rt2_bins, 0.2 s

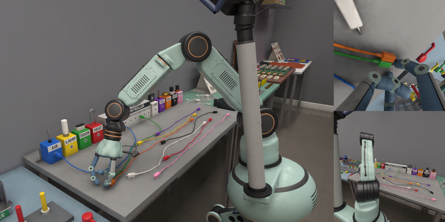R 330 469 833, -7 42 -90, -14 89 43, 28, tips 0 28 102, 16 10 146, -17 9 146. Base. Camera -253 933 1354, 53 -77 -34, -82 -57 1

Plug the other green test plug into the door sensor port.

0 127 125 128 128 128 128 204 128 128 128 128 128 128 128 128 128 128 128 128
